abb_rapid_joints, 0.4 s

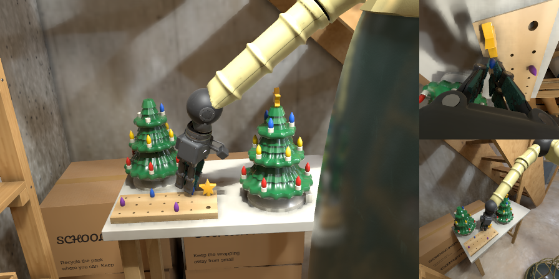R joints 116 19 42 101 -82 -35 38, 791 -4 51, 26 18 -95, -58 81 -1, 12. Torso joints 620. Base. Camera -21 276 504, 85 -37 -36, -42 -91 -6
MoveAbsJ [116.4,19.2,42.4,101.3,-82.1,-35.4,38.4], vmax, fine, tool0;
g_MoveTo 11.7;
Set_torso [619.5];
Set_base [0.0,0.0,0.0];

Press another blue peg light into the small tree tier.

MoveAbsJ [115.8,24.9,53.1,98.1,-71.7,-45.7,10.0], vmax, fine, tool0;
g_MoveTo 0.0;
